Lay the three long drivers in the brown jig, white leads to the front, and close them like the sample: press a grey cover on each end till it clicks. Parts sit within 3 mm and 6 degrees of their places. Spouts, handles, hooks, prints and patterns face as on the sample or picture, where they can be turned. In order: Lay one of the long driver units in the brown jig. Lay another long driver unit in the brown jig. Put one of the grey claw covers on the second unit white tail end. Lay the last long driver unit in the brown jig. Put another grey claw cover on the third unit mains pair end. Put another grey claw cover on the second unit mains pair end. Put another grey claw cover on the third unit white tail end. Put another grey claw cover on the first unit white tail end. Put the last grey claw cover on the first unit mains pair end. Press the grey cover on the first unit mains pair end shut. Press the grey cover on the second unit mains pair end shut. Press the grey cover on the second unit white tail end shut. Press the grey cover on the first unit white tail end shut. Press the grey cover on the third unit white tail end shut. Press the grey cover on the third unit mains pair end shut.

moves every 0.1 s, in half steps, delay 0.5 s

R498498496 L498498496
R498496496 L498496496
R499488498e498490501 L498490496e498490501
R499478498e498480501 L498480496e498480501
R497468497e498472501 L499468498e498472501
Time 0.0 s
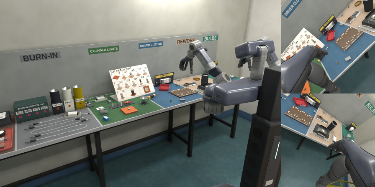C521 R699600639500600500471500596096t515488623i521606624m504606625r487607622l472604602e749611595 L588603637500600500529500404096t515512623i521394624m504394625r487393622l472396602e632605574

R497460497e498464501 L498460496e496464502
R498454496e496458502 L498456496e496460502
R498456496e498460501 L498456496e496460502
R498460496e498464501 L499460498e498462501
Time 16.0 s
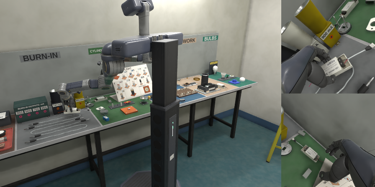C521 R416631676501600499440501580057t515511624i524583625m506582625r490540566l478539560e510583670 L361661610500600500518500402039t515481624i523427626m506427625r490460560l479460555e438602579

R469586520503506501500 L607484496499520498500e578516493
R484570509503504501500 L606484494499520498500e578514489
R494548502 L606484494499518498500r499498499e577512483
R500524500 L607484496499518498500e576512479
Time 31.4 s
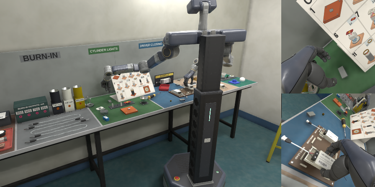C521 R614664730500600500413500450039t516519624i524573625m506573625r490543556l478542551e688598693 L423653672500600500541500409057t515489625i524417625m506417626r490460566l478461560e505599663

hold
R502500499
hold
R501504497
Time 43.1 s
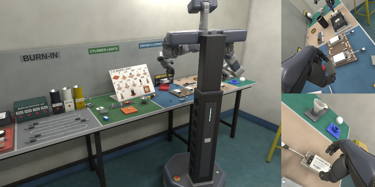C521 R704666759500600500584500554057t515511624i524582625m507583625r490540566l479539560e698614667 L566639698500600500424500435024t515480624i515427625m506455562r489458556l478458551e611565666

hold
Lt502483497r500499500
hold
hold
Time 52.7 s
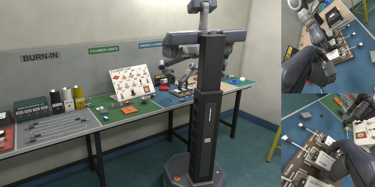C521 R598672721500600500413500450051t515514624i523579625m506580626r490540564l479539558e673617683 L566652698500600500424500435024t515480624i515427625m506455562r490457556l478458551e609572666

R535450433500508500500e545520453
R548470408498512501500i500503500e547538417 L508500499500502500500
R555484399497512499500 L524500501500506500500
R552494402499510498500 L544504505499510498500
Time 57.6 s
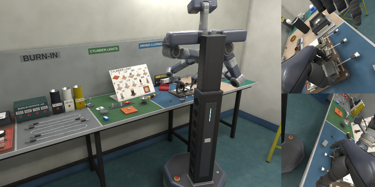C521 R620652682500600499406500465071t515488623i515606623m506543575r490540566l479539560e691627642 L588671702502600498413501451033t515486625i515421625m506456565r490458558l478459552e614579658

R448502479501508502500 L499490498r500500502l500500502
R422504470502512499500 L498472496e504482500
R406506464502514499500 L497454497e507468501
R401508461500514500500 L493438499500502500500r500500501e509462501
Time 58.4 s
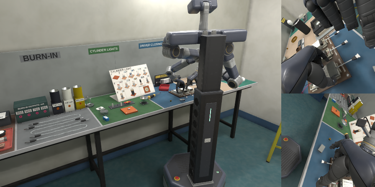C521 R604654676500600500404500473071t515488623i515606623m506543575r490540566l479539560e683630642 L588666702502600499413501451033t515486625i515421625m506456574r490459565l478461559e615575658

R496538500t500506500i500495500 L400492516500516500500e432532566
R499516498t500503500i500498500 L404494514501516502500e425532560
R501504497t500507500i500494500m500500499r500500499l500500499 L418494511503514501500e433522548
Rt500503500i500499500m500500499r500500501l501500500 L438496507502510499500
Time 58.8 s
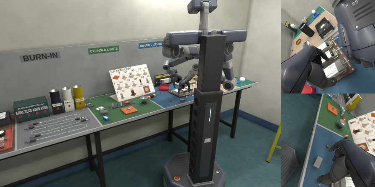C521 R588663670500600500402500480049t515502624i515589625m506543575r490540566l479539560e676633642 L577654704502600499410501457037t515489625i515417625m506456574r490459566l478461559e610573664

Rt500505500i500494500r500500499l500500499 L464496502
Rt500499500i500502500m500500501r500500501l501500500 L487498499
Rm500500501
hold
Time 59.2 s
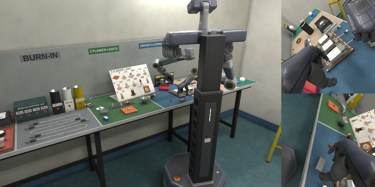C521 R587668670500600500402499481039t515509624i515583625m506544574r490540566l478539560e678632643 L556653707501600499406501467037t515489625i515417625m506456574r490459566l478461559e595579677

hold
hold
hold
L502500499
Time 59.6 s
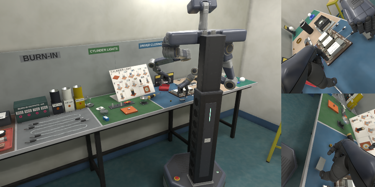C521 R587668670499600500402499481036t515512625i515582625m506543574r490540566l479539559e678632643 L551652708502600499405501469037t515489625i515417625m506456574r490459566l478461559e591580680

hold
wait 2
R498512496
R498524496501500497500 L499498498
R499528498
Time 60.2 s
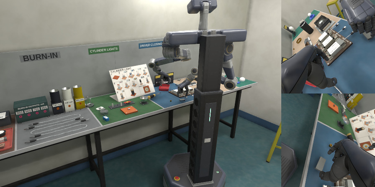C521 R587668670499600500402499481037t515511625i515583625m506543575r490540566l479539559e678632643 L552652708501600499405501469037t515489625i515417625m506456574r490459566l478461559e591580679

R499526498500502500500t500504500i500496500
R499524498t500505500i500495500
R502522499i500495500
R501514497t500504500i500495500
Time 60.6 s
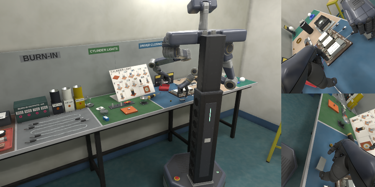C521 R587671670500600500402500481037t515511625i515583625m506543575r490540566l479539559e679632643 L552652708501600499405501469037t515489625i515417625m506456574r490459566l478461559e591580679

Rt500504500i500495500
Ri500495500
R499498498t500504500i500495500
Rt500502500i500497500
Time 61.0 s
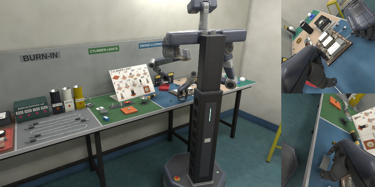C521 R587676670500600500402500482031t515515625i515578625m506544575r490540566l479539559e680631644 L552652708501600499405501469037t515489625i515417625m506456574r490459566l478461559e591580680

Rt500509498i501491498m500500498r500500498l500500499
Rt501515497i502485497m500500497r500500497l500500497
Rt501517496i502483496m500500497
Rt501518496i502483496m500500497r500500497
Rm500500497r500500497l501500498
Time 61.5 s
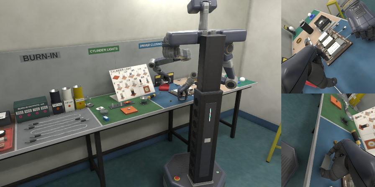C521 R587677670500600500402500482026t515518625i515574626m506543575r490540566l479539559e680631644 L552652708501600499405501469037t515489625i515417625m506456574r490459566l478461559e591580680

Ri502482496m500500497l501501498e507498517
Rm500500497r500500497l501501498e512494528
R499490498m500500497r500500497l500500498e510494524
R499470498
R500448500m500500497r500501497l500500498
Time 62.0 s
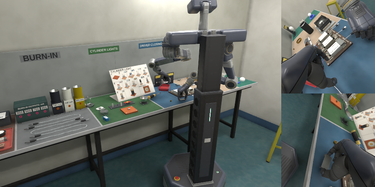C521 R587677670500600500402500482023t515520624i515573625m506544570r490540562l479539556e680631644 L552652708501600499405501469037t515489625i515417625m506456574r490459566l478461559e591580680

R502422504500498500500
R505414517500496500500e457516486
R515434541500494500500t501517497m500501498r500501499l500501499e456514499
R521458561499492498500e475502534
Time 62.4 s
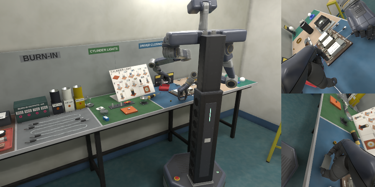C521 R587674670500600500402500482023t515520624i515573625m507544567r490540559l479540554e682630648 L552652708501600499405501469037t515489625i515417625m506456574r490459566l478461559e591581680

R526476578499488498500e502484571
R530490598500486500500r499501499l500501499
R533496610501486502500
R533496610501486502500
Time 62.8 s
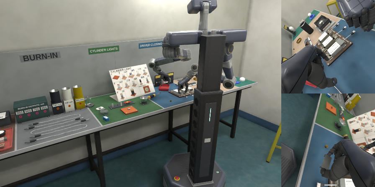C521 R588658675500600500402500479024t515519624i515573625m507544564r490541557l479540552e676632648 L552652708501600499405501469037t515489625i515417625m506456574r490459566l478461559e591581680

R533498608503486501500
R534498607502486499500
R534498607500486500500
R533500608501486502500
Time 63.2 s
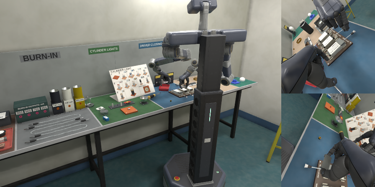C521 R594655695500600499405500469024t515519624i515572625m507545563r490542556l478542551e677627665 L552652708501600499405501469037t515489625i515417625m506456574r490459566l478461559e591580680

R531516600503486501500
R529534590502488499500e472452557
R522546562502492499500
R511550530502496499500
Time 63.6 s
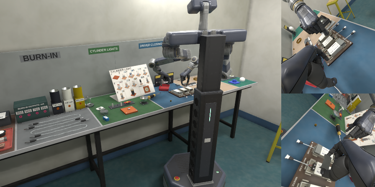C521 R602654720500600499409500459024t515519624i515572625m507545563r490542556l478542551e678617682 L552652708501600499405501469037t515489625i515417625m506456574r490459566l478461559e592580679

R503536507
R502514499
hold
hold
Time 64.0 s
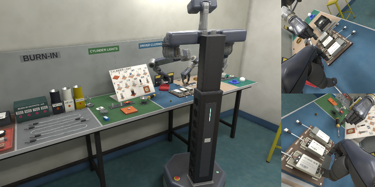C521 R608661739500600500413500451024t515519624i515572625m507545563r490542556l478542551e673608693 L552652708501600499405501469037t515489625i515417625m506456574r490459566l478461559e592580679

R501506497
R499512498499498498500
R499514498
R499512498
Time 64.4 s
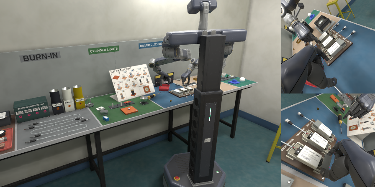C521 R608666740500600500413500450024t515519624i515572625m507545563r490542556l478542551e671608693 L552652708501600499405501469037t515489625i515417625m506456574r490459566l478461559e592580679

R500510496
R502510495
R500510496
R498508496
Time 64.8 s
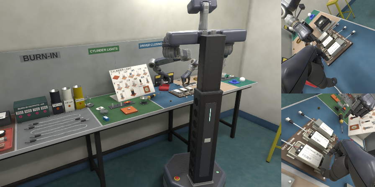C521 R608668741501600500414500450024t515519624i515572625m507545563r490542556l478542551e670608694 L552652708501600499405501469037t515489625i515417625m506456574r490459566l478461559e592580679

hold
hold
Rt501514498i502487498r500501500
R501500497t500505499i500496499
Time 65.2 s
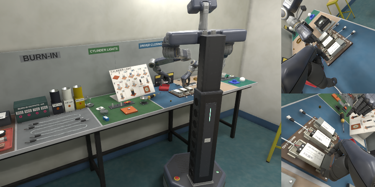C521 R609671740501600500414500450024t515519624i515572625m507545563r490542556l478542551e669609693 L552652708501600499405501469037t515489625i515417625m506456574r490459566l478461559e592580679

Rt500499500i500501500r500499500
Rt500498500i500502500r500499500
Rt500497500i500503500
Rt500496500i500504500
Ri500504500m500499505r500500503l500498504
Rt500498500m500500506r500499504l500499503
Rm500500507r500499508l501498506
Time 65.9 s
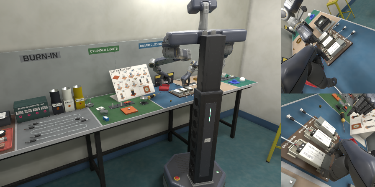C521 R609671740501600500414500450027t515517624i514575625m507545563r490542556l478542551e669609693 L552652708501600499405501469037t515489625i515417625m506456574r490459566l478461559e592580679

Rm500500506l501499504
Rm500499505l500500503
Rr500500502l500500502
R499496498r500500502l500500502
R499482498
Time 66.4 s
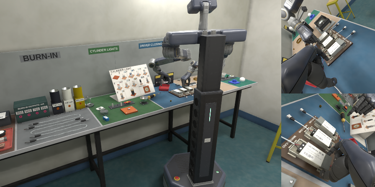C521 R609671740501600500414500450032t515514624i514579625m507544568r490541559l478540554e669609693 L552652708501600499405501469037t515489625i515417625m506456574r490459566l478461559e592580679

R499464498
R500448496
R508438492500504500500t501497500i501504500
R531440480503514501500m500500501e552506478
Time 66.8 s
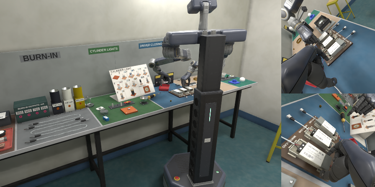C521 R609671740501600500414500450032t515514624i514579625m507543574r490540565l478540558e669609693 L552652708501600499405501469037t515489625i515417625m506456574r490459566l478461559e592580679

R557450465506522504500t500497500
R576468453508528503500t500499500i500501500
R582484448508532503500
R580492449508534503500
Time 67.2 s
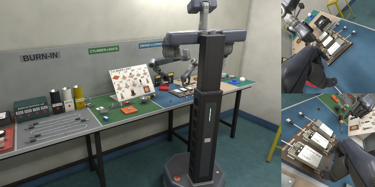C521 R609663740501600500413500450032t515514624i514579625m507543574r490541566l478539559e672608693 L552652708501600499405501469037t515489625i515417625m506456574r490459566l478461559e592580679

R574494454508532503500
R556494463507524501500e513528423
R535496474504514498500
R516498487501506497500
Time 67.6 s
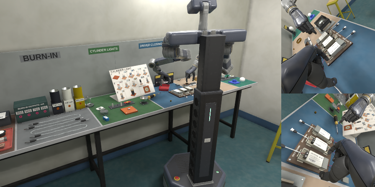C521 R622654733499600505406501466037t515511624i515583625m506543575r490541566l478539559e688616676 L552652708501600499405501469037t515489625i515417625m506456574r490459566l478461559e592580679

R505500496
R499500498500500500500
hold
hold
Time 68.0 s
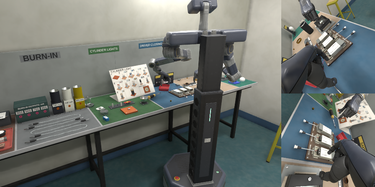C521 R636652724498599512401500487037t515511624i515583625m506543575r490541566l478539559e691624657 L552652708501600499405501469037t515489625i515417625m506456574r490459566l478461559e591581680

B499505502
B497513506
B495523511
R491496495 B493532516
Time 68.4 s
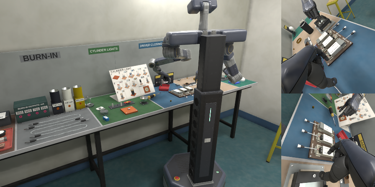C521 R638652723499599512401500489037t515511624i515583625m506543575r490541566l478539559e691624657 L552652708501600499405501469037t515489625i515417625m506456574r490459566l478461559e591581680

B491541520
B489548523
B488554525
B487558528
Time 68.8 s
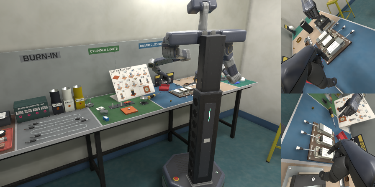C521 R632653722498599512401500487037t515511624i515583625m506543575r490541566l478539559e685624656 L546652705501600499405501467037t515489625i515417625m506456574r490459566l478461559e585581677

B485562530
B484565531
B485566532
B485566532
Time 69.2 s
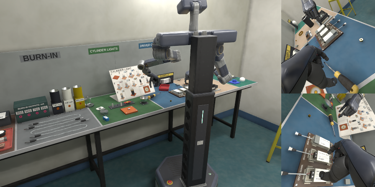C521 R604652715498599512402500480037t515511624i515583625m506543575r490541566l478539559e662624653 L519652692501600499408501461037t515489625i515417625m506456574r490459566l478461559e561581667

B485564531
B486561529
B487557528
B488551525
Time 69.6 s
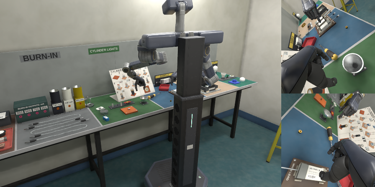C521 R567652702497599511404500471037t515511624i515583625m506543575r490541566l478539559e632624646 L485652672501600500412501452037t515489625i515417625m506456574r490459566l478461559e530581651

B489545522
B492537518
B494529514
B496520509
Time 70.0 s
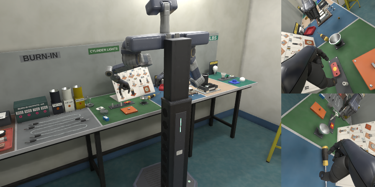C521 R533652687496599511407500462037t515511624i515583625m506543575r490541566l478539559e603624637 L454652649502600500417501445037t515489625i515417625m506456574r490459566l478461559e501580632

B498510505
hold
hold
hold
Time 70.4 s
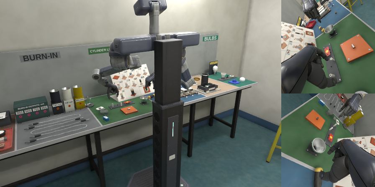C521 R512652675496599511410501457037t515511624i515583625m506543575r490541566l478539559e585624630 L436652633502600500420502440037t515489625i515417625m506456574r490459566l478461559e483581619

hold
hold
hold
hold
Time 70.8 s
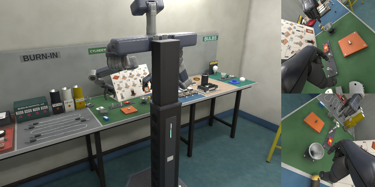C521 R510652674495599511410500456037t515511624i515583625m506543575r490541566l478539559e582624629 L434652631502600500421501439037t515489625i515417625m506456574r490459566l478461559e481581617

hold
hold
L483502496500504500500
L465504495500510500500
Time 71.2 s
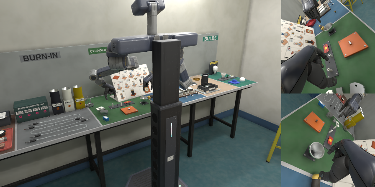C521 R510652674495599511410500456037t515511624i515583625m506543575r490541566l478539559e582624629 L434652631502600500421501439037t515489625i515417625m506456574r490459566l478461559e481581617

L441512494501518502500
L426524494503522501500
L430546495502520499500e420528495
L450562495501514502500e433532489
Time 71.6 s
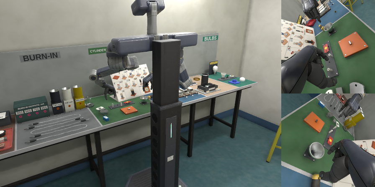C521 R510652674495599511410500456037t515511624i515583625m506543575r490541566l478539559e582624629 L433653631501600500420501440037t515489625i515417625m506456574r490459566l478461559e480581617

L472556496501508502500e460528489
L492540497e481520491
L499520498
L502506499
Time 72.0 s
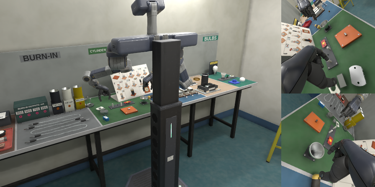C521 R510652674495599511410500456037t515511624i515583625m506543575r490541566l478539559e582624628 L419659630501600500412501452037t515489625i515417625m506456574r490459566l478461559e464587617

hold
hold
L500510496500502500500
L502522495
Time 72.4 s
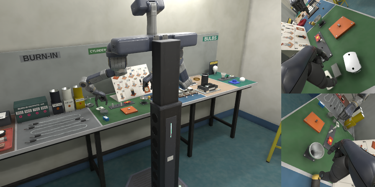C521 R510652674495599511410500456037t515511624i515583625m506543575r490541566l478539559e582624628 L415668630501600500410501456037t515489625i515417625m506456574r490459566l478461559e459591615

L501528497
L502526499t500495500i500504500
L501524497i500505500
L501520497t500495500
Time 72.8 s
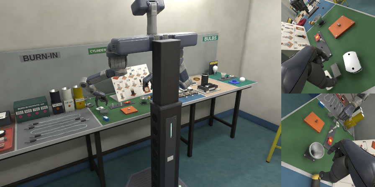C521 R510652674495599511410500456037t515511624i515583625m506543575r490541566l478539559e582624628 L415669630500600500410501456037t515489625i515417625m506456574r490459566l478461559e459592615

L499512498t500496500i500505500
Lt500496500i500505500
Li500505500
Lt500496500i500505500
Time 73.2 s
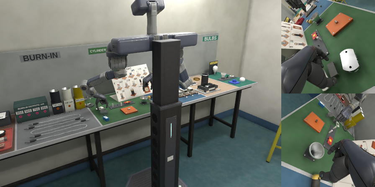C521 R510652674495599511410500456037t515511624i515583625m506543575r490541566l478539559e582624628 L416675630501600500410501456033t515486625i515420625m506456574r490459566l478461559e458595613

Lt500498499i500503499
Lt501491498i501509498m500500498r500500498l501499498
Lt501484497i502515497m500500497r500500497
Lt501482497i502516497l501499497
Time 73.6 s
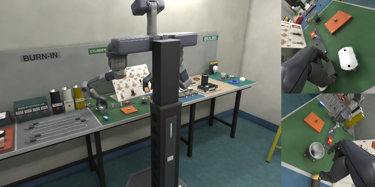C521 R510652674495599511410500456037t515511624i515583625m506543575r490541566l478539559e582624628 L416677630501600500410501456026t515482625i515425626m506456574r490459566l478461559e457596613

L501496497i502517497m500500497r500500497
L501478497m500500497r500500497l500500498e503486507
L501454497i501517496m500500497l500500498e510476513
L503428501500502500500t501483496m500500497r500500497l500500498e516466517
L511412506e525460518
